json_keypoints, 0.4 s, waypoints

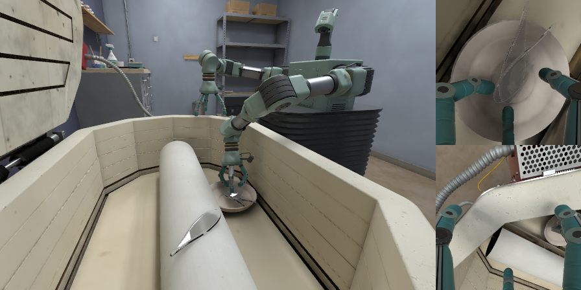R 519 -159 375, 0 0 -100, 0 100 0, 142, tips 0 -82 147, 71 41 147, -71 41 147. L 488 149 113, 5 37 -93, 40 84 36, 62, tips 0 58 147, 25 -15 134, -25 -15 135. Camera 751 852 555, -25 -91 -33, -96 26 1
{"right": {"points": [519.6, -158.5, 495.0, 519.2, -239.6, 375.1, 519.4, -77.5, 375.0], "thumb": [0.0, -81.8, 146.7], "index": [70.7, 40.8, 146.7], "middle": [-70.7, 40.8, 146.7]}, "left": {"points": [481.6, 105.0, 224.2, 504.2, 183.7, 127.4, 471.2, 115.0, 98.3], "thumb": [0.0, 58.3, 147.0], "index": [25.3, -14.8, 134.1], "middle": [-24.7, -14.8, 134.6]}}

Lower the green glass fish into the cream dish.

{"right": {"points": [519.7, -158.0, 495.0, 519.3, -239.4, 375.2, 519.5, -77.3, 374.8]}, "left": {"points": [481.0, 104.2, 233.1, 504.9, 186.1, 137.7, 468.9, 111.1, 105.9], "thumb": [0.0, 50.3, 146.0], "index": [37.3, -21.8, 144.1], "middle": [-37.7, -21.8, 144.6]}}
